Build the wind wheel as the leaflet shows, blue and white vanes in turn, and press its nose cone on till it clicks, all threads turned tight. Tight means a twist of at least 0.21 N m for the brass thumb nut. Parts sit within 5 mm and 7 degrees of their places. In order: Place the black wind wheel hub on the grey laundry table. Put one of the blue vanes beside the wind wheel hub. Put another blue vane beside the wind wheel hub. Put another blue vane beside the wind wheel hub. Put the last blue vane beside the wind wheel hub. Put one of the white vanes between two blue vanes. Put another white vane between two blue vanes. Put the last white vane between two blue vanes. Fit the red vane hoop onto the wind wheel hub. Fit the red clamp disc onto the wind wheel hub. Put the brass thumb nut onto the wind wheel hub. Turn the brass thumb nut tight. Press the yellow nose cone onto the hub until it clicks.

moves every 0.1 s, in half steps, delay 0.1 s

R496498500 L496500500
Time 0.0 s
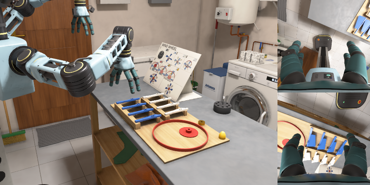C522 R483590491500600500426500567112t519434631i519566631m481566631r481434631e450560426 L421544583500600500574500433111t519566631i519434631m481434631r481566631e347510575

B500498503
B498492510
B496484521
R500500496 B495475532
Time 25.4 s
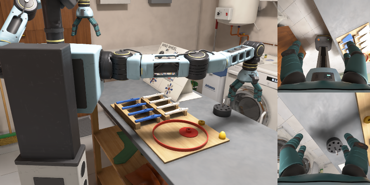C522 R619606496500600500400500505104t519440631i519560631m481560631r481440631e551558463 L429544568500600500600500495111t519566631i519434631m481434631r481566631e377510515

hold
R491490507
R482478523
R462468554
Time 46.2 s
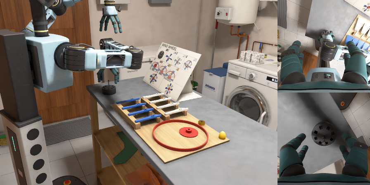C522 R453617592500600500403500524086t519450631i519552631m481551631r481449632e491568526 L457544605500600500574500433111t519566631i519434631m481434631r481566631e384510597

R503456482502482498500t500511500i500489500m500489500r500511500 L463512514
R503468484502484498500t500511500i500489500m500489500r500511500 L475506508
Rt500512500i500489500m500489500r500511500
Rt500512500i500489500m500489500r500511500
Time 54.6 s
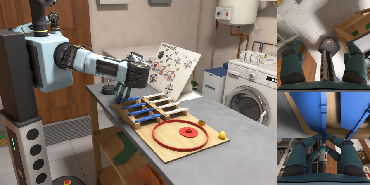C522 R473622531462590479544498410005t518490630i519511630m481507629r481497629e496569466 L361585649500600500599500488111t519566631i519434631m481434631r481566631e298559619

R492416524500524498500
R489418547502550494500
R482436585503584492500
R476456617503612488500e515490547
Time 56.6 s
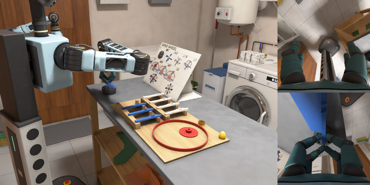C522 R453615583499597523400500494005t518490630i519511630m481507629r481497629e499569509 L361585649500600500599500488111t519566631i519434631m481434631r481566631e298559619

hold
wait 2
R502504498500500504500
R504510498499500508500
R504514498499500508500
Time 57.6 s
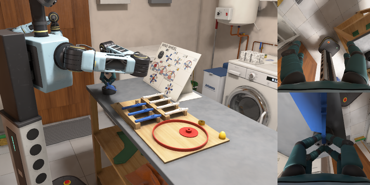C522 R454618583495597523400496494005t518490630i519511630m481507629r481497629e499571507 L361585649500600500599500488111t519566631i519434631m481434631r481566631e298559619

R500514498506500500500
R500516498510500501500
R500518498514500501500
R500524496516500501500
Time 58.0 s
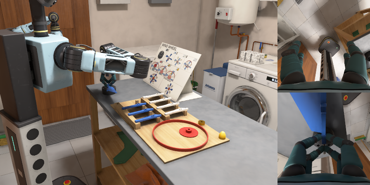C522 R454620584494596526400496494005t518490630i519511630m481507629r481497629e499573506 L361585649500600500599500488111t519566631i519434631m481434631r481566631e298559619

R501526492516500501500
R501526492514500501500t500524486i500461470
R500522494
R500514494
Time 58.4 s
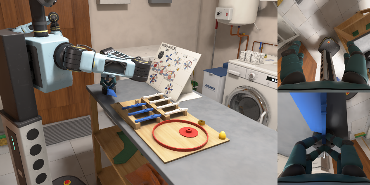C522 R454624583494594534400496494005t518490630i519511630m481507629r481497629e499575501 L361585649500600500599500488111t519566631i519434631m481434631r481566631e298559619

hold
hold
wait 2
Rt500513494i500478488m500481489r500519488
Rt501500500i500501500m500501500r500501500
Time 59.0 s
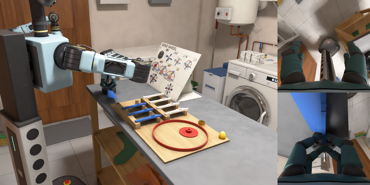C522 R454625583494593535400496494005t518490630i519511631m481507629r481497629e499576499 L361585649500600500599500488111t519566631i519434631m481434631r481566631e298559619

Rt500498500i500502500m500502500r500498500
Rt500496500i500504500m500504500r500496500
Rt500489500i500510500m500510500r500485500
Rt500487501i500511500m500511501r500484501
Rt500492501i500507500m500511501r500486501
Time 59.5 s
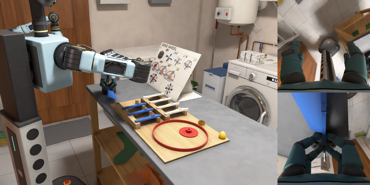C522 R454625583494593535400496494015t518485630i519516631m481512629r481492630e499576499 L361585649500600500599500488111t519566631i519434631m481434631r481566631e298559619

Rm500507501r500492501
Rm500504501
Rr500498500
hold
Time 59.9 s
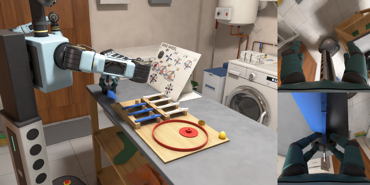C522 R454625583494593535400496494030t518477631i519523631m481522631r481478631e499576499 L361585649500600500599500488111t519566631i519434631m481434631r481566631e298559619

Rr500499500
hold
R500498498
R500492498
R500484498
R498468498
R498448498e506472504
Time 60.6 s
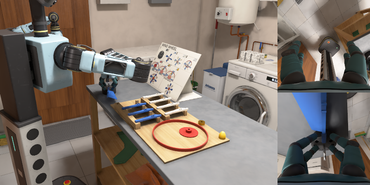C522 R454624583494593535400496494030t518477631i519523631m481523631r481478631e499576500 L361585649500600500599500488111t519566631i519434631m481434631r481566631e298559619

R505428492502492500500
R517414481502478500500
R539418456502450500500
R561434424504418500500
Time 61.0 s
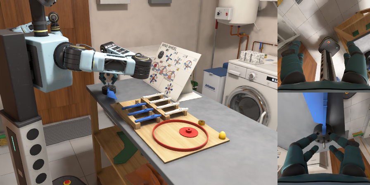C522 R455614582492593535401496488030t518477631i519523631m481523631r481478631e500571499 L361585649500600500599500488111t519566631i519434631m481434631r481566631e297559619

R578454389504392500500
R581474359506374502500
R577486337506366504500
R566494324506364506500
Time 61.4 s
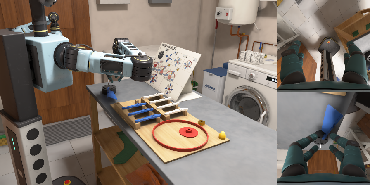C522 R464607568477593529417497445030t518477631i519523631m481523631r481477631e500566480 L361585649500600500599500488111t519566631i519434631m481434631r481566631e297559619

R558496319504362506500
R550498315503360508500
R548500323501362508500
R547506335499370508500
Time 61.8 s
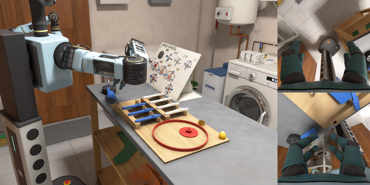C522 R475606537460591505483498401030t518477631i519523631m481523631r481477631e494563460 L361585649500600500599500488111t519566631i519434631m481434631r481566631e297559619

R541518362498390506500
R531534400496420506500
R518546437496450504500
R508550466
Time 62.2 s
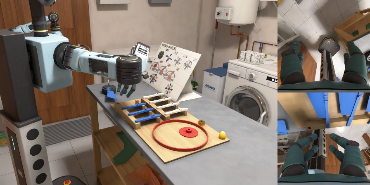C522 R481609517460590483537499407030t518477631i519523631m481523631r481477631e489560451 L361585649500600500599500488111t519566631i519434631m481434631r481566631e298559619

R503540484498488500500
R500526494
hold
hold
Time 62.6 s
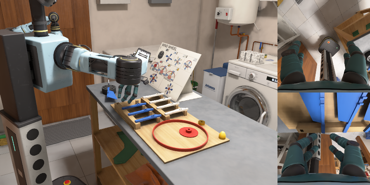C522 R481615514461590479545498410030t518477631i519523631m481523631r481477631e489560451 L361585649500600500599500488111t519566631i519434631m481434631r481566631e298559619

hold
hold
R498506498t500505500i500495500m500495500r500504500
R498512498
R498524498498500498500t500505500m500495500r500504500
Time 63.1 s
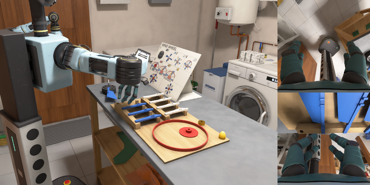C522 R482616514461590479545498411029t518477631i519522631m481522631r481478631e489561451 L361585649500600500599500488111t519566631i519434631m481434631r481566631e298559619

R498534500t500505500i500495500m500495500r500504500
R498540500t500505500i500496500m500495500r500504500
R498540500t500505500i500496500m500495500r500504500
R498532498t500505500i500495500m500495500r500504500
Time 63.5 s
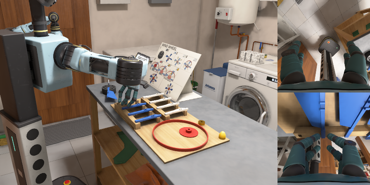C522 R481621514462590478545497411015t518485631i519516631m481515631r481483631e490562452 L361585649500600500599500488111t519566631i519434631m481434631r481566631e298559619

R500522498t500505500m500495500r500504500
Rt500505500i500496500m500495500r500504500
Rt500499500i500501500m500495500r500504500
Rt500499499m500495500r500504500
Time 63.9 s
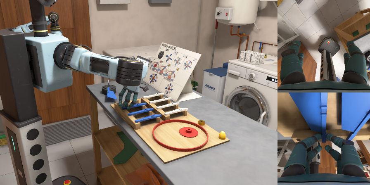C522 R481624514462590478545497411009t518488632i519513631m481510631r481487631e490562452 L361585649500600500599500488111t519566631i519434631m481434631r481566631e298559619

Rm500495500r500504500
Rt500502499i500498499m500499499r500499500
Rt500513495i500482493m500485492r500514493
Rt500523489i500468482m500472480r500528482
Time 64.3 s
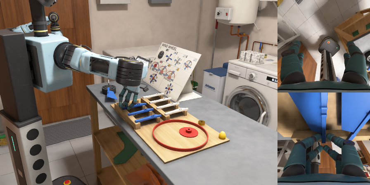C522 R481625514462590478545497411010t518487631i519514631m481506631r481490631e490562452 L361585649500600500599500488111t519566631i519434631m481434631r481566631e298559619

Rt500528483i500461472m500465471r500536472
Rr500535473
hold
Rt500526484m500467473
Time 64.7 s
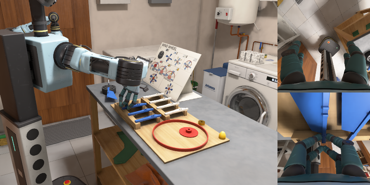C522 R481625514462590478545497411005t518490630i519511630m481502629r481493629e490562452 L361585649500600500599500488111t519566631i519434631m481434631r481566631e298559619

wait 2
R498496498
R498490498
R498478498
R500464498
R498444500
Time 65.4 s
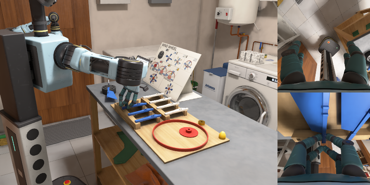C522 R481624514462590478545497411005t518490630i519511630m481503629r481493629e490562452 L361585649500600500599500488111t519566631i519434631m481434631r481566631e298559619

R498428504500498500500
R497420522500492500500
R495422548502484498500
R486436587502470496500e553524602
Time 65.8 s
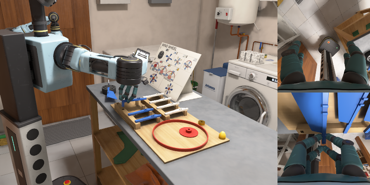C522 R481614515463590478545497411005t518490630i519511630m481503629r481493629e490561452 L361585649500600500599500488111t519566631i519434631m481434631r481566631e298559619

R474452623504458494500e563528644
R454468645507446492500e558520676
R436480656509438493500e546494689
R421488659511434493500e525462696 Le500500498
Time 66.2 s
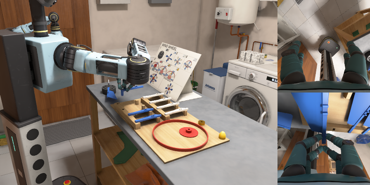C522 R479606531469591473561497421005t518490630i519511630m481503629r481493629e498565470 L362585649500600500599500488111t519566631i519434631m481434631r481566631e298559619

R419494663513432493500e503436697 Le500502502
R425496665514432493500e479430695
R431498668516432493500e458432684
R437500670516432495500e436444678
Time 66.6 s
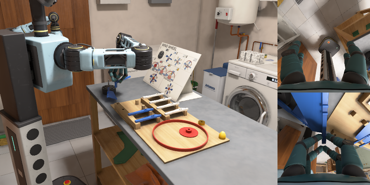C522 R468604556483593469585498448005t518490630i519511630m481503629r481493629e501558501 L361585649500600500599500488111t519566631i519434631m481434631r481566631e298559619

R439500670516432497500
R441504666516434499500
R442508654516438499500
R452522625514450501500
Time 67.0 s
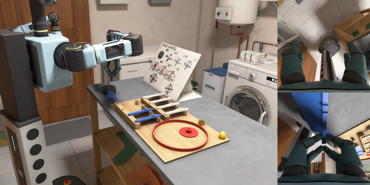C522 R459604583495595470598499481005t518490630i519511630m481503629r481493629e490552528 L361585649500600500599500488111t519566631i519434631m481434631r481566631e298559619

R464536590512462501500
R478548553
R490552525t500525485i500461471
R497542508
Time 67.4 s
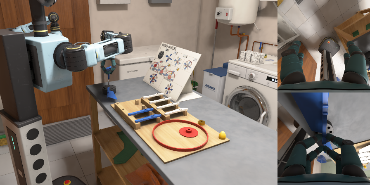C522 R452609600501597475600500504005t518490630i519511630m481503629r481493629e479554541 L361585649500600500599500487111t519566631i519434631m481434631r481566631e298559619

R500528502504498500500
R500516498
hold
hold
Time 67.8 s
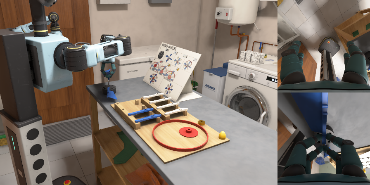C522 R452614601501597476600500506005t518490630i519511630m481503629r481493629e478556542 L361585649500600500599500487111t519566631i519434631m481434631r481566631e297559619

hold
R500498498
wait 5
R500498496
hold
hold
R500504494502498496500
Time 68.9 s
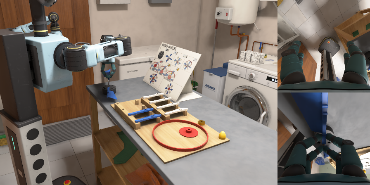C522 R452615601501597477600500506005t518490630i519511630m481503629r481493629e478556542 L361585649500600500599500488111t519566631i519434631m481434631r481566631e298559619

R500510494503498490500
R500514494503498490500
R498516496503498490500
R498516496
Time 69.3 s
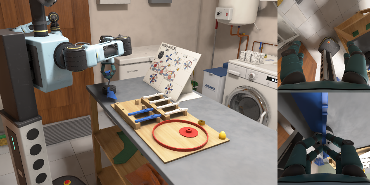C522 R452616601505597477600497507005t518490630i519511630m481503629r481493629e478556542 L361585649500600500599500488111t519566631i519434631m481434631r481566631e298559619

R498516496
R500514496498500498500
R500514494496500500500
R500514494492500499500
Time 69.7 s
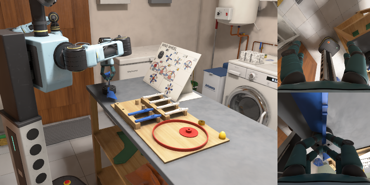C522 R452618601508597478600494507005t518490630i519511630m481503629r481493629e478557543 L361585649500600500599500488111t519566631i519434631m481434631r481566631e298559619

R500518496488500499500
R500522500486500499500
R500528502484500499500
R500528500486500499500
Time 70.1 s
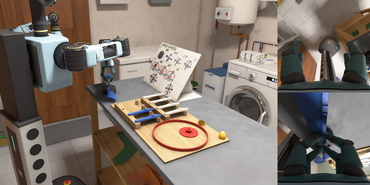C522 R452621601508596473600494507005t518490630i519511630m481503629r481493629e475559545 L361585649500600500599500488111t519566631i519434631m481434631r481566631e297559619

R500524498
R500514498
hold
hold
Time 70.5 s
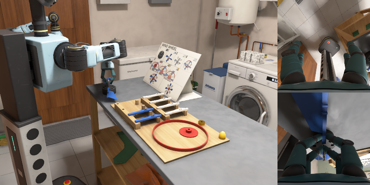C522 R452625601508594467600494508005t518490630i519511630m481503629r481493629e472561547 L361585649500600500599500488111t519566631i519434631m481434631r481566631e298559619

R500500496
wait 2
R500500496500500500500t500513494i500478488m500481488r500519489
Rt500501500i500501500m500501500r500501500
Rt500498500i500502500m500502500r500498500
Rt500496500i500504500m500504500r500496500
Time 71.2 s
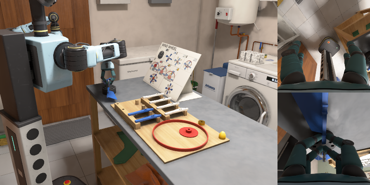C522 R452626601508594467600494508006t518490630i519512631m481503629r481493629e471562547 L361585649500600500599500488111t519566631i519434631m481434631r481566631e298559619

Rt500489500i500510500m500514500r500489500
Rt500486500i500512500m500516501r500488501
Rt500492500i500507500r500489501
Rt500497501m500508501
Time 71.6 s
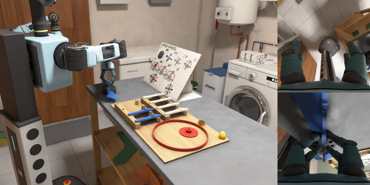C522 R452626601508594466600494508020t518482630i519518631m481511630r481486630e471562547 L361585649500600500599500488111t519566631i519434631m481434631r481566631e298559619

Rm500504501
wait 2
Rm500501500
R500498498
R500496498
R500492498
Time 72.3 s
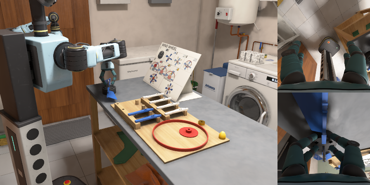C522 R452626601508594466600494508031t518477631i519524631m481522631r481478631e471562547 L361585649500600500599500488111t519566631i519434631m481434631r481566631e298559619

R500486496
R500474496
R500456496
R503438490500502500500
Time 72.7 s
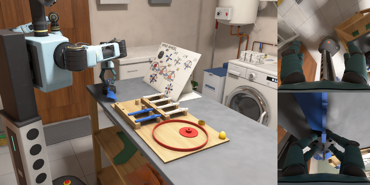C522 R452624601508594467600494508031t518477631i519524631m481523631r481478631e472561547 L361585649500600500599500488111t519566631i519434631m481434631r481566631e298559619

R507422480498504500500e513448487
R517420455498514500500e534440470
R529428420496526502500e564450440
R544446383496538502500e592472408
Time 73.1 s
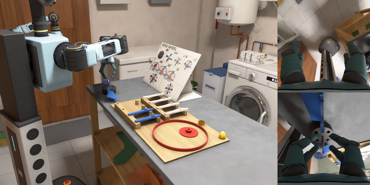C522 R453614599508594466600494506031t518477631i519524631m481523631r481478631e474554545 L361585649500600500599500488111t519566631i519434631m481434631r481566631e298559619

R556464351496548504500
R563478334494554504500
R566488324494558504500
R566494322492558503500
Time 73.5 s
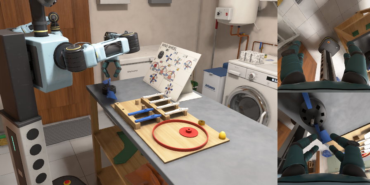C522 R459607583501594465599495488031t518477631i519524631m481523631r481478631e490550528 L361585649500600500599500488111t519566631i519434631m481434631r481566631e298559619

R568498322492560503500 L498498498
R572500322492560505500e537514298
R580500325494560506500e514518292
R585500329494560506500e490518295
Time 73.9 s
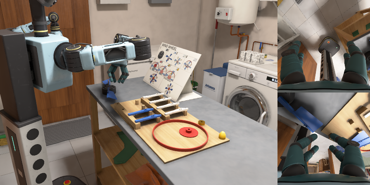C522 R471606553486593465589496455031t518477631i519524631m481523631r481478631e501552499 L361585649500600500599500488111t519566631i519434631m481434631r481566631e297560619

R589500332494560506500
R581500331494558506500
R568500328496556506500
R547504333496552506500
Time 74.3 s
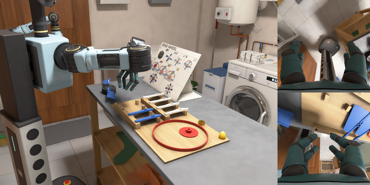C522 R484606528473591470570498429031t518477631i519524631m481523631r481478631e497555468 L361585649500600500599500488111t519566631i519434631m481434631r481566631e298560619

R526510343496546504500
R510524372496534502500
R502540412496522502500
R499550448
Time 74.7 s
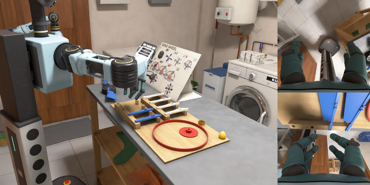C522 R490607504464590478550499413031t518477631i519524631m481523631r481478631e484561444 L361584649500600500599500488111t519566631i519434631m481434631r481566631e298560619

R500548474498506500500
R499536488
R498522494
hold
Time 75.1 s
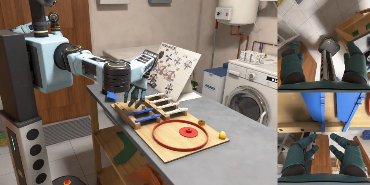C522 R490614498462590479545498411031t518477631i519524631m481523631r481478631e479563440 L361585649500600500599500488111t519566631i519434631m481434631r481566631e298559619

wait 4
R498500500
hold
hold
R496506502t500506500i500495500m500495500r500504501
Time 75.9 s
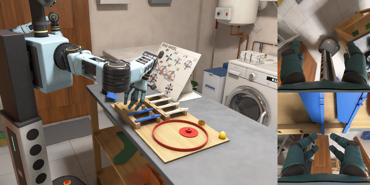C522 R490616497462590479545498411031t518477631i519524631m481523631r481478631e479563440 L361584649500600500599500488111t519566631i519434631m481434631r481566631e298559619

R496512502
R496524502498500500500t500506500m500495500r500504500
R496534502t500506500i500496500m500495500r500505500
R496540500t500506500i500496500m500495500r500506500
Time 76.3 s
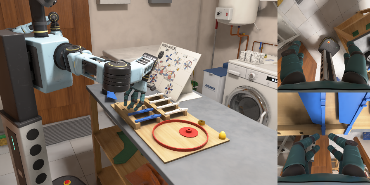C522 R489618498462590478545497411020t518483631i519519631m481518631r481481631e479563440 L361584649500600500599500488111t519566631i519434631m481434631r481566631e298560619

R496540500500502500500t500506500i500496500m500495500
R498530500t500506500i500496500m500495500r500505500
R498520498t500506500i500496500m500495500r500506500
R500510498500500500500t500502500i500496500m500495500r500506500
